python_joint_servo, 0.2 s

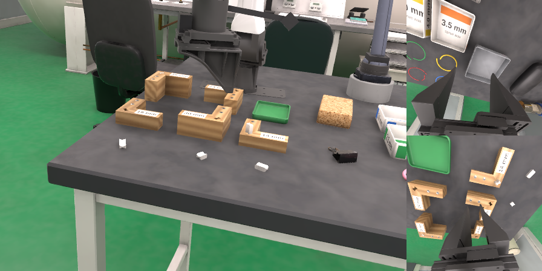R joints -13 2 111 67 90 59, 321 -321 84, 1 -1 -100, 95 31 0, 24. L joints 0 23 80 76 89 3, 395 294 109, 2 -1 -100, -5 100 -1, 75. Camera 1014 -281 287, -91 -10 -40, -14 99 8
right.servo_j([-0.221, 0.041, 1.929, 1.164, 1.576, 1.038])
right.gripper.move(0.024)
left.servo_j([0.003, 0.396, 1.393, 1.334, 1.557, 0.056])
left.gripper.move(0.075)

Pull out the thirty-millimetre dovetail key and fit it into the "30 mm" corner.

right.servo_j([-0.099, 0.159, 1.826, 1.149, 1.576, 0.953])
